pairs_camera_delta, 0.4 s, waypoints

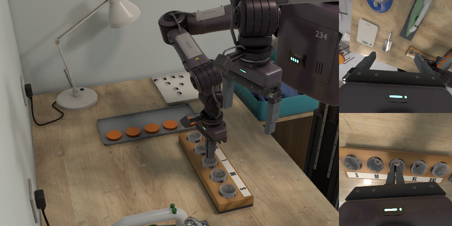R 129 130 1458, 1 84 54, -45 -47 76, 4. L 160 3 935, 1 85 53, -59 -42 69, 110. Base. Camera 1774, -1 -84 -53

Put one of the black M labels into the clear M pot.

R: position x=+23 y=+34 z=-50 rotation rx=-0.4 ry=-5.2 rz=-3.1 grip=-4 | L: position x=+1 y=+2 z=-2 rotation rx=+0.1 ry=+0.0 rz=+0.1 | base forward=+0 left=+0 turn_left=+0.0
